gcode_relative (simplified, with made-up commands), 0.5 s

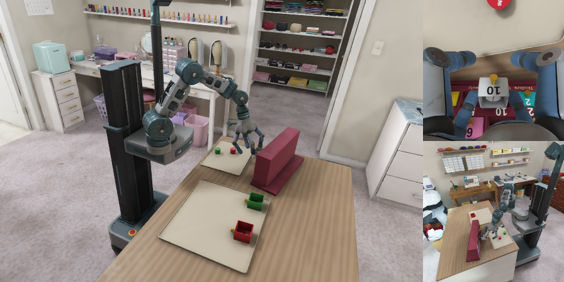R 500 130 77, 34 -7 -94, 79 56 24, 79, tips 0 -49 158, 48 0 157, 0 49 158, -49 0 157. Base. Camera 765 -961 744, -35 79 -50, 90 43 5

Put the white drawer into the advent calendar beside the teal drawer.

G91 G1 X7.2 Y12.8 Z-1.0 A0.0 B-0.1 C-0.2 S64.0
M100 (middle) 0.0 -1.1 0.0
